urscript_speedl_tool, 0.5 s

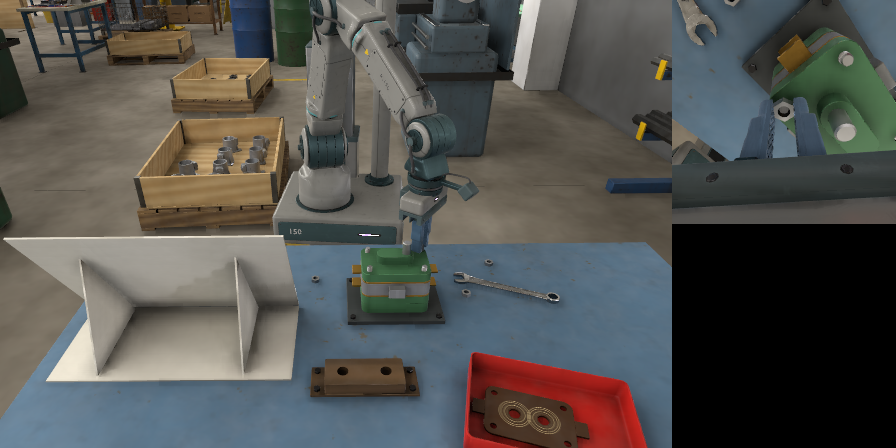R 162 511 790, 0 100 0, -59 0 -81, 16. Base. Camera 635, -1 51 86, 100 1 0

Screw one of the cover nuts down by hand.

speedl(in_tool([0.000, 0.000, 0.001, 0.02, -0.01, 2.18]), a=5)
rq_move(255)
set_base([0.000, 0.000, 0.000])
